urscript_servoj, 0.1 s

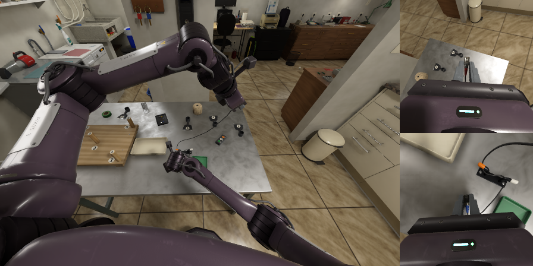R joints 28 -8 -64 74 -16 -68 -140, 454 215 28, 40 26 -88, 66 -74 9, 12. L joints 99 28 -79 100 -66 -10 -83, 566 -49 377, 48 -48 -74, -84 -50 -22, 12. Torso joints 794. Base. Head 12 49. Camera 133 16 682, 64 13 -75, 20 -98 0
servoj([0.4936, -0.1396, -1.1209, 1.2840, -0.2816, -1.1866, -2.4370]) # right
rq_move(226) # right
servoj([1.7213, 0.4894, -1.3709, 1.7396, -1.1541, -0.1668, -1.4468]) # left
rq_move(226) # left
set_torso([0.794])
set_base([0.000, 0.000, 0.0000])
set_head([0.2010, 0.8487])

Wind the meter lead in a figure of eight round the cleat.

servoj([0.4942, -0.1404, -1.1211, 1.2823, -0.2813, -1.1863, -2.4370]) # right
rq_move(255) # right
servoj([1.6801, 0.4966, -1.3404, 1.8707, -1.1582, -0.1129, -1.4168]) # left
rq_move(254) # left
set_base([0.000, 0.000, 0.0001])
